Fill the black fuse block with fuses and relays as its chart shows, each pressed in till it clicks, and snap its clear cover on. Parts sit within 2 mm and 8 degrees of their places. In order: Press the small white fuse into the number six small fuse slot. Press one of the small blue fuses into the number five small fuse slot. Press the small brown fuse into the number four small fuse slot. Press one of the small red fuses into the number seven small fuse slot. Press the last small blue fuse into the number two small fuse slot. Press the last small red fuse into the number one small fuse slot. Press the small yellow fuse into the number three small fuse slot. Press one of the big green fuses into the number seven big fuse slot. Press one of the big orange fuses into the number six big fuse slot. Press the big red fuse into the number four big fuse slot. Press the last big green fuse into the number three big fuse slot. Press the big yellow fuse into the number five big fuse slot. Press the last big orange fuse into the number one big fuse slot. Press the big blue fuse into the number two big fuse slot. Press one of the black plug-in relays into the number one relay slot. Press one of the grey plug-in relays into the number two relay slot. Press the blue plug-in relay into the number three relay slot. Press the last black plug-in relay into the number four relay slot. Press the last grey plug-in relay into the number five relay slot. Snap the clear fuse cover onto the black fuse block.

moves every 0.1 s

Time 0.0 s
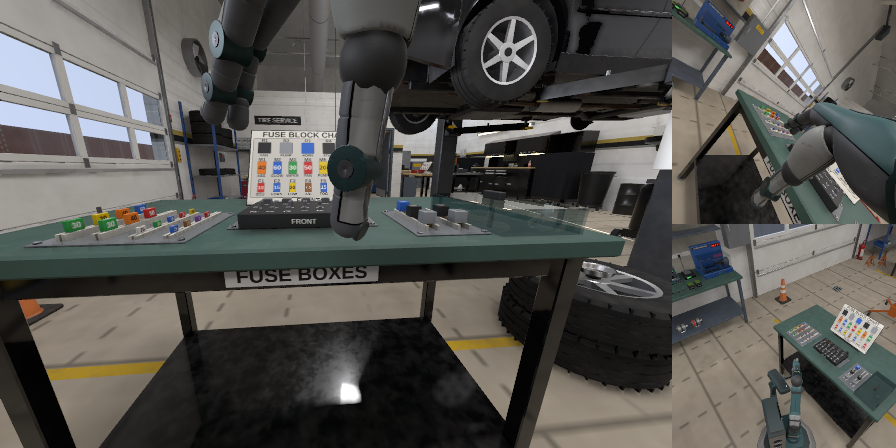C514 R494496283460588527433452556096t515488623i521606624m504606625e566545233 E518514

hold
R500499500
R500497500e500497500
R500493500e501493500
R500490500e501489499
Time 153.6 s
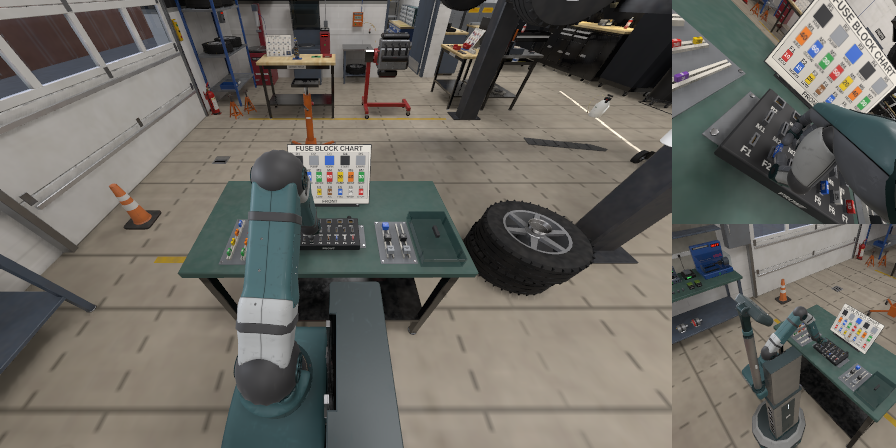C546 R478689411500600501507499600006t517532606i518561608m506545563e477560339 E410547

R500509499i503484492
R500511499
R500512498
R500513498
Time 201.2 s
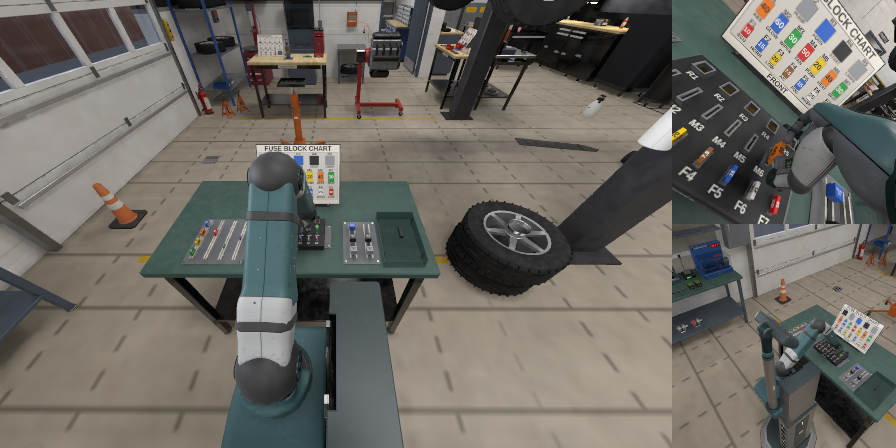C546 R473683423500600500503500600014t517526607i517566608m507544564e474561340 E410547

R500502499t503528483i506473482
R500503500t503529483m500501499
R500506500i506472482
R500509499
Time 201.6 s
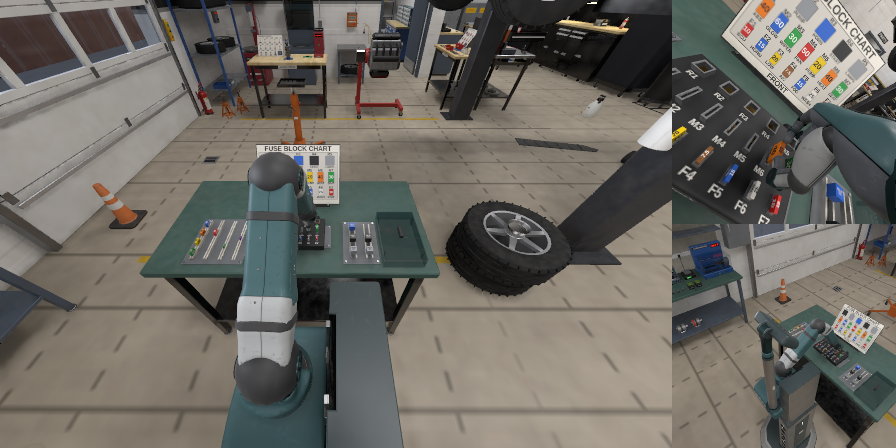C546 R473684423500600501503499600014t517527607i518566608m507545563e474562341 E410547

R500511499t503529482
R499512499
R499514498499500500500
R499516498
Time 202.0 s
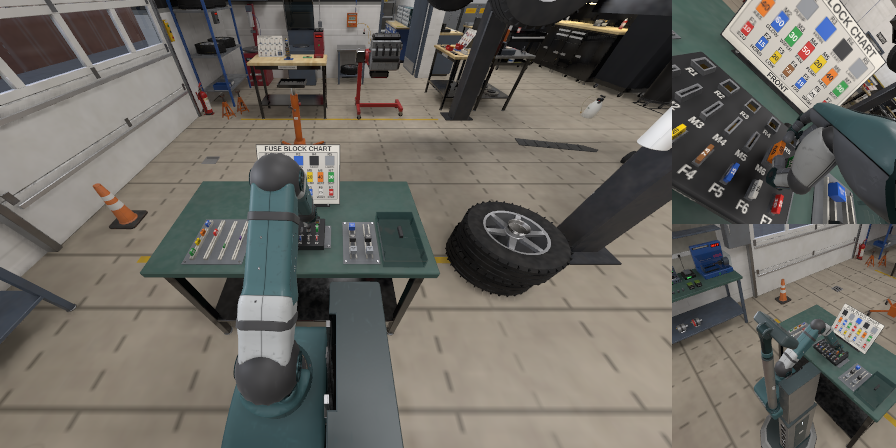C546 R473686424500600501503499600014t518527607i518566608m507545563e474563342 E410547

R499516498
hold
hold
R499506499t502515493i503483492
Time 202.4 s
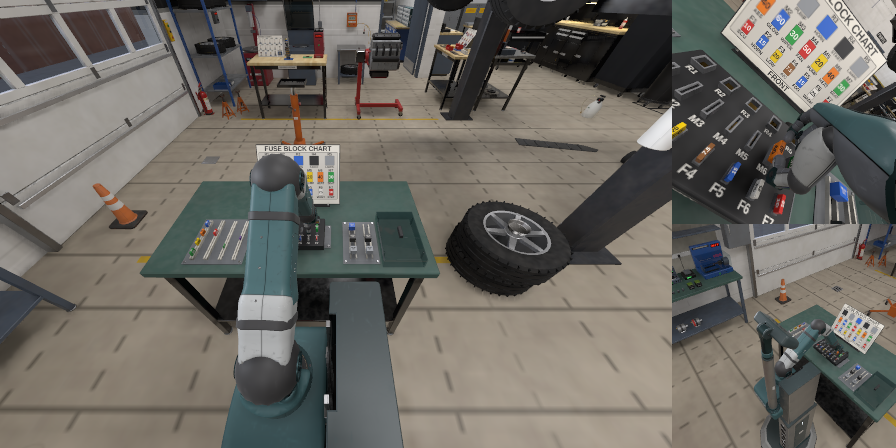C546 R473686424500600501503499600014t517527607i518567608m507545563e474563343 E410547

R499501499t500499500i500499500
R499500499t500498500i500502500
R499499499t499495501i499504500
R499491502t499494500i499507500m500499503
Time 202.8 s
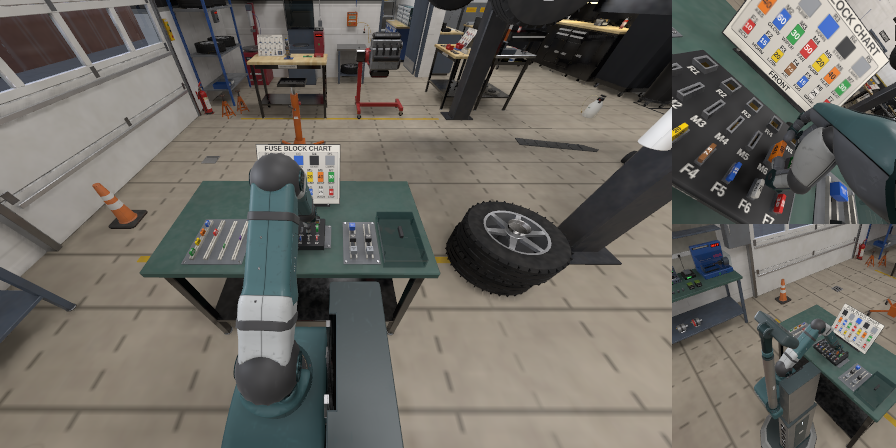C546 R473686423500600500503500600018t517524607i518569608m507545563e475563341 E410547

R500483505t499496499m500499506
R500486504i499502499m500500506
Rm500500506
Rm500499505
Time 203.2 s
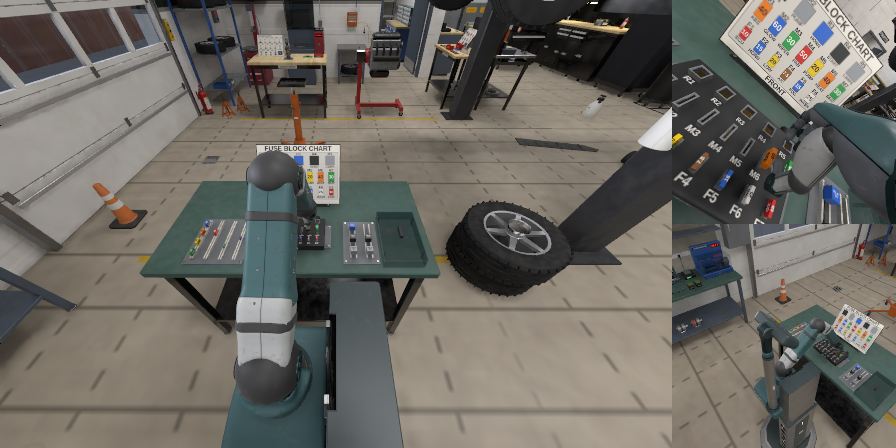C546 R473681424500600500503500600022t517521606i517573608m507544571e474561340 E410547

hold
Rm500500502
B505500500
B513500500
